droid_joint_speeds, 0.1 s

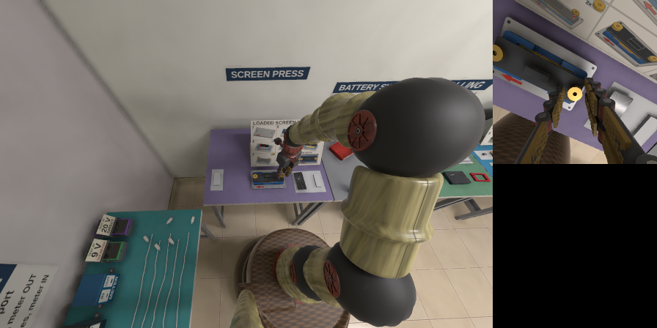R joints 3 -3 31 116 0 35 148, 437 -21 764, 0 0 -100, 48 -88 0, 33. Torso joints 28. Camera 44 186 1505, 53 -4 -85, -8 -100 0

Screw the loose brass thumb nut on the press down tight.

[0.00, 0.00, 0.01, 0.00, -0.01, -0.02, -2.01, 0.75, 0.000]
